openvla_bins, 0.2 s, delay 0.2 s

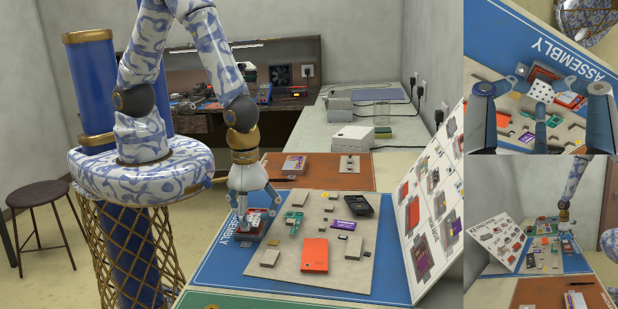R 45 153 902, 10 94 32, 31 -33 89, 38, tips 0 -26 133, 24 14 134, -24 14 133. Base. Camera 474, -10 -94 -32

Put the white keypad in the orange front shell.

128 128 128 128 128 128 42 128 128 128 127 128 128 129 128 128 128 128 128
